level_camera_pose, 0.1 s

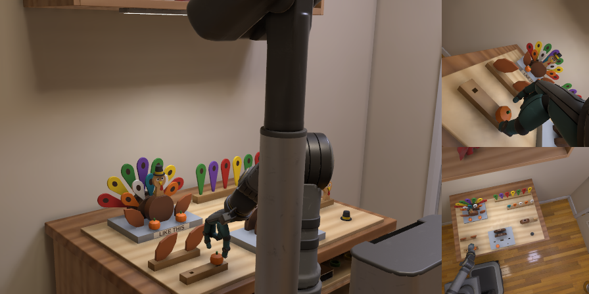R -1 516 1131, -2 100 3, -65 -3 76, 29, tips 13 11 105, 13 67 105, 5 37 62. Base. Camera 1464, 0 23 97, 100 -2 0
R500629533498600503435497576029t500500500i500500500m500500500 B500500500

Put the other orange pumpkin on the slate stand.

R500635533498600503435497576029
